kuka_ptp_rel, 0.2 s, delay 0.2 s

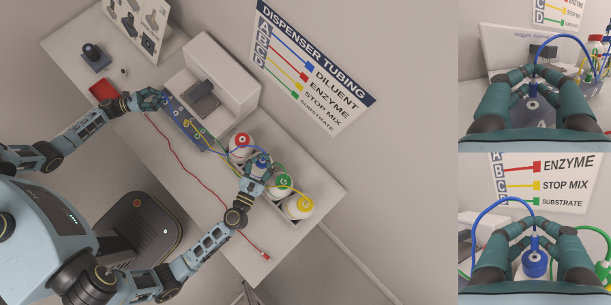R joints 8 22 7 92 94 -23 20, 645 -315 268, 95 29 8, 29 -96 1, 0, tips 19 -7 131, 19 6 132, -19 12 130, -19 -13 130. L joints 7 7 4 67 121 -48 -25, 596 179 112, 80 -59 12, -59 -80 3, 0, tips 18 5 131, 19 -7 132, -19 -15 130, -19 10 131. Torso joints 770. Base. Camera 393 -377 1197, 19 17 -97, 67 -74 1

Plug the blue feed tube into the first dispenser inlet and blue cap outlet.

R: PTP_REL {A1 0.03, A2 -0.81, A3 0.42, A4 -0.82, A5 1.05, A6 -0.53, A7 -2.02}
L: PTP_REL {A1 0.56, A2 -0.28, A3 0.33, A4 -1.59, A5 0.23, A6 -0.74, A7 -1.05}
